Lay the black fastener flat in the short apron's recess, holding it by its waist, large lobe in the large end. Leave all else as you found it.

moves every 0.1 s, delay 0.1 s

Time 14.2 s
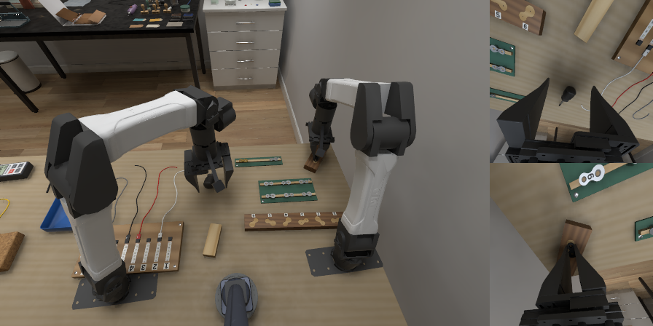C551 R563653379500600497403500524012 L478635336500600498401500490075

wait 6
R500505499498500500500
R500511498496500500500
R500513497
R500515497495500500500
hold
hold
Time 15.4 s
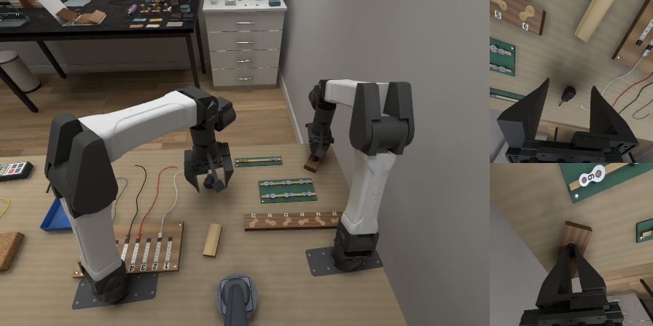C551 R563655378500600496403501524012 L478635336500600498401500490075

hold
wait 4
R500505499499500500504
R500500500500500500508
hold
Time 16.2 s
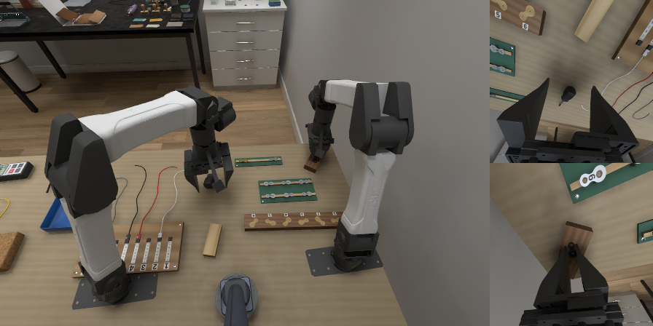C551 R564655378500600495403501524020 L478635336500600498401500490075

R499500501
hold
R499498500
R499489496499500501500
R499477492498500501515
R499466492
R499456496500500501540
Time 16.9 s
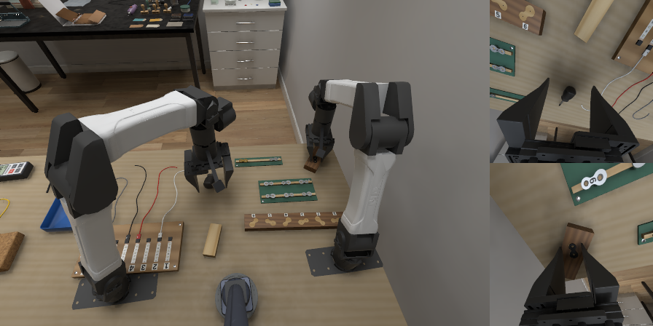C551 R564654377500600493403502524035 L478635336500600498401500490075

R499453502503500501540
R499455505505500501500
R499463505505500501500
R499472503504500501500
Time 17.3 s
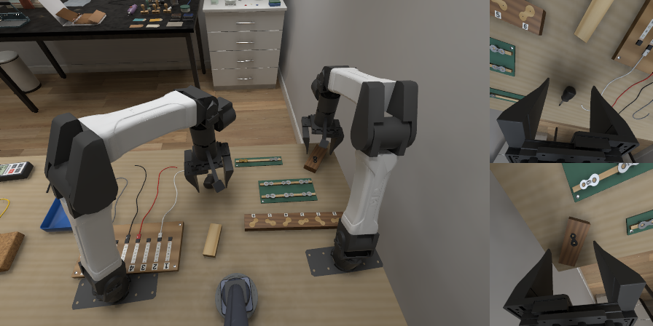C551 R564643378500600495403501524075 L478635336500600498401500490075

R499480501
R499485500
hold
hold
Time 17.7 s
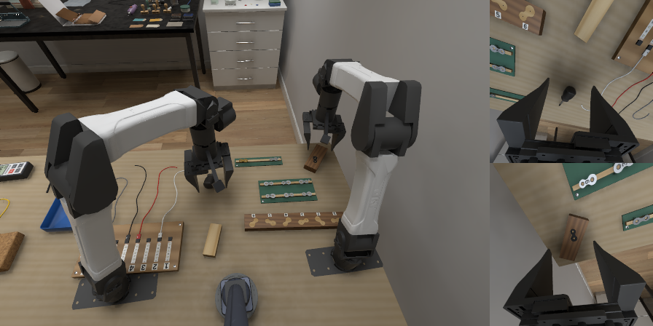C551 R564640378500600496403501524075 L478635336500600498401500490075

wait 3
R500499509507495503497
R501508514510490505500
R501517513511486506500
R501524507509484507496
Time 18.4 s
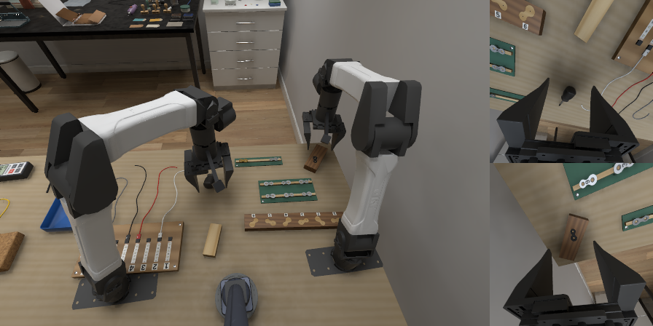C551 R564641380499600498402499521075 L478635336500600498401500490075

R501525502507485506500
R501521499506487506500
R500514499505490505497
R501508500505493504500
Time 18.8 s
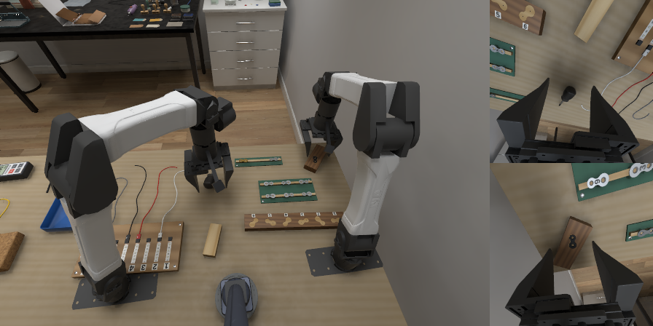C551 R564649378495600499401495510071 L478635336500600498401500490075

R500502502505495503497
R500498502
R500496502504498502497
hold
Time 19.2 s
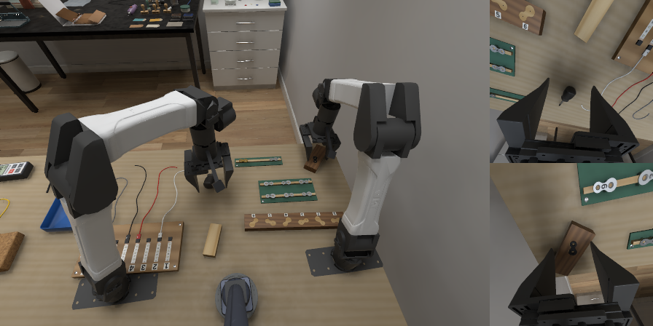C551 R564652378493600500400493504062 L478635336500600498401500490075

R500495501503499501497
R500495501
R500495501502499501497
hold
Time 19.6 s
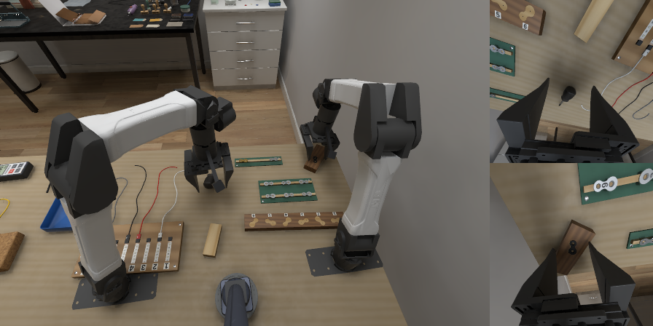C551 R564652378492600500400492504059 L478635336500600498401500490075

R500495501502499501497
hold
R500495501502499501497
hold
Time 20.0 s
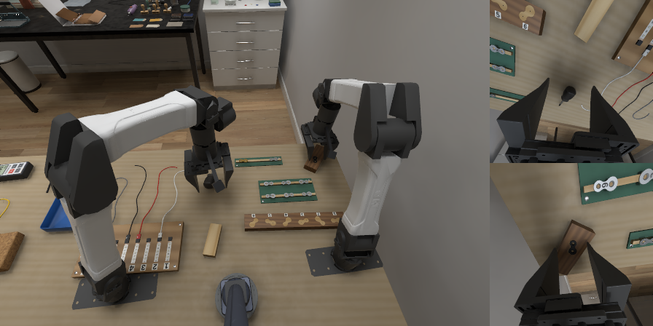C551 R564652378492600500400492504053 L478635336500600498401500490075

R500495501502499501497
hold
R500495501502499501497
hold
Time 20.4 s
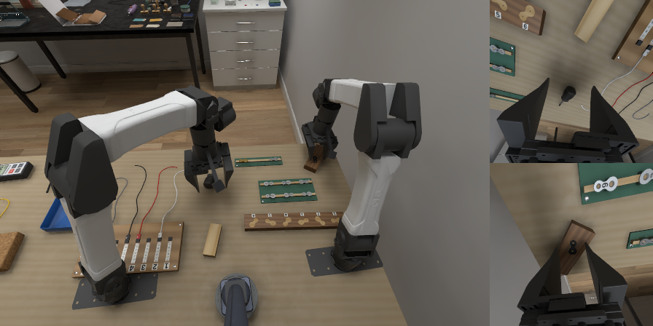C551 R564652378492600500400492504047 L478635336500600498401500490075

R500495501502499501497
hold
R500495501502499501497
hold
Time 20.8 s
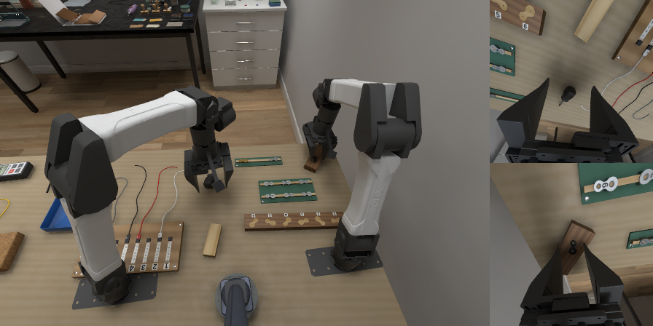C551 R564652378492600500400492504041 L478635336500600498401500490075

R500495501502499501497
hold
R500495501502499501497
hold
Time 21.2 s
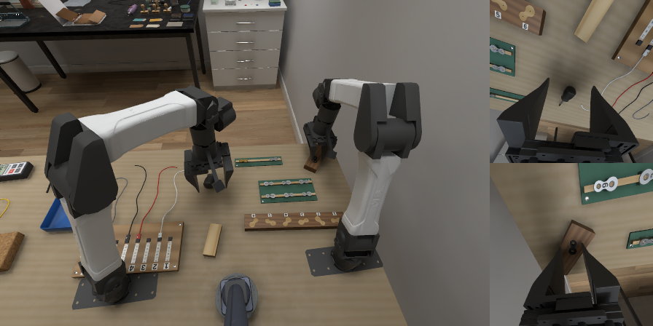C551 R564652378492600500400492504035 L478635336500600498401500490075

R500495501502499501497
R499496502
R497498503502499500497
R496502503501499500500
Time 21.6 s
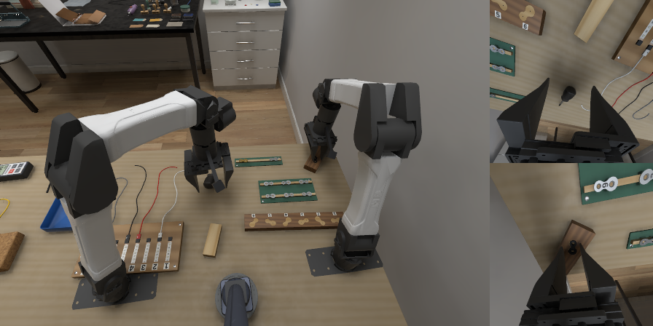C551 R564652378492600500400492504029 L478635336500600498401500490075

R496507500498499500500
R497511498497499500500
R497513497495499500500
R497514497
hold
